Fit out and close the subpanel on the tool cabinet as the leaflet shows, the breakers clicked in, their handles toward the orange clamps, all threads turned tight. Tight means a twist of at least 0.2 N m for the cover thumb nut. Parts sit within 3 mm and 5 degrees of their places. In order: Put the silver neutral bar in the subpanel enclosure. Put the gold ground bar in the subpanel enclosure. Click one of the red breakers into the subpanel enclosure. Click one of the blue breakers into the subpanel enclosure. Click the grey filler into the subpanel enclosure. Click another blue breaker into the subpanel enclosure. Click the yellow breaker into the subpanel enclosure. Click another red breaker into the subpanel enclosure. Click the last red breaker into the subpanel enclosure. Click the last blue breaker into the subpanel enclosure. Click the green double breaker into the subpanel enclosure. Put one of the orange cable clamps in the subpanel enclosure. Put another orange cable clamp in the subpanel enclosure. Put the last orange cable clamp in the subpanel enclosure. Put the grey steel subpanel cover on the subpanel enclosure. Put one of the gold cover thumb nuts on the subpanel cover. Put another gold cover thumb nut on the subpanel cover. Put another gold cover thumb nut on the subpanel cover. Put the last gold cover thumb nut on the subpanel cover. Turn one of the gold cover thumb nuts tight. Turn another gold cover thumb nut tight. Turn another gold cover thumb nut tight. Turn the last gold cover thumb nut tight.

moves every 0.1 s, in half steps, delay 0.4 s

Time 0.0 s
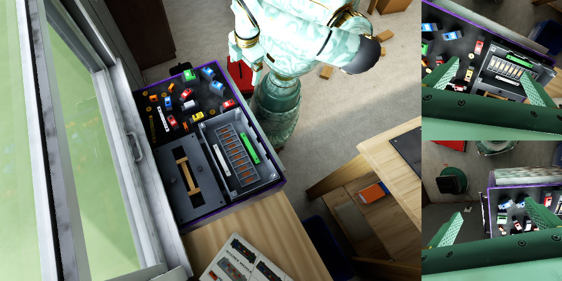C565 R502648460500600500555500416110e476615523 L516655381499600499555500416110e582617358

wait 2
L498500501501500502500
L496500501
L493502501502498506500
R501498502 L490502503504496507500e506500498
L487502503503496510500e509498498
L481502502506498513500e509502495
L477502501506498516500e509506492
L473502499505496519500e509506492
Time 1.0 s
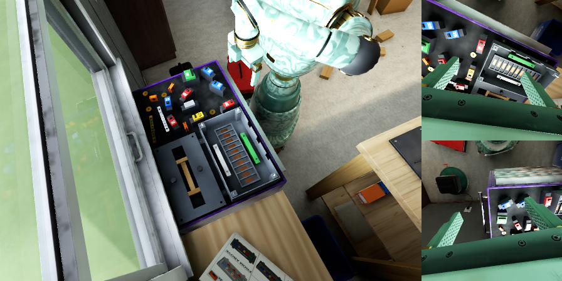C565 R502648459500600500555500416110e476615523 L514656381496600501555503417110e582618357

L469500500507496521500e511508491
L464498501508498525500e511508491
L459496498507498528500e514508491
L456492494506498532500e515510490
L451486494504500536500e517510489
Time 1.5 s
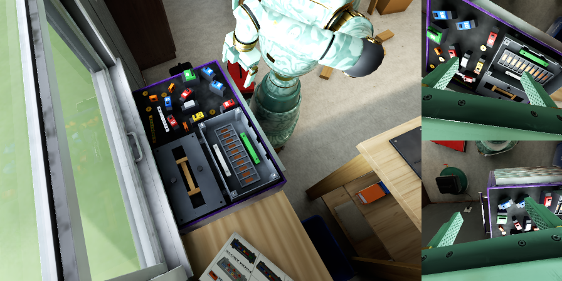C565 R502648460500600500555500416110e476614523 L508657381483598505557514419110e584618356

L447480492505502540500e517510489
L447472489503502544500e520510489
L446466488500504547500e521514488
L446458485498506551500e521512488
L449448485496508552500e521514488
